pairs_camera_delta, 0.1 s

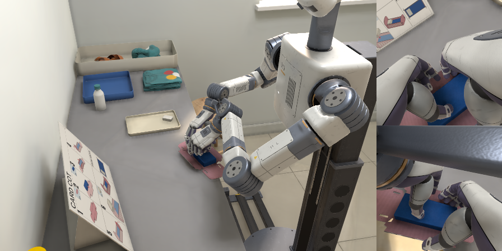R 59 76 1466, 14 97 22, -92 21 -33, 85, tips 15 -4 124, 21 96 126, 4 96 125, -13 97 122, -28 97 106. L 45 106 1436, -4 73 68, 94 -20 27, 33, tips 16 -13 124, 15 -80 125, 6 -44 74, -10 -40 66, -22 -38 59. Base. Camera 917, -2 -84 -55

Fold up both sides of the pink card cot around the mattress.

R: position x=+0 y=-15 z=-9 rotation rx=-3.0 ry=-2.9 rz=+1.7 grip=-1 thumb thumb_x=+0 thumb_y=+2 thumb_z=+0 index index_x=+0 index_y=-1 index_z=-1 middle middle_x=+0 middle_y=+1 middle_z=+0 ring ring_x=+0 ring_y=+0 ring_z=+0 little little_x=+0 little_y=+0 little_z=+0 | L: position x=-1 y=+4 z=+3 rotation rx=-0.3 ry=-0.3 rz=+0.0 grip=-1 thumb thumb_x=+3 thumb_y=-2 thumb_z=+0 index index_x=+0 index_y=+0 index_z=+0 middle middle_x=+0 middle_y=+0 middle_z=+1 ring ring_x=+0 ring_y=+0 ring_z=+0 little little_x=+1 little_y=+0 little_z=+0
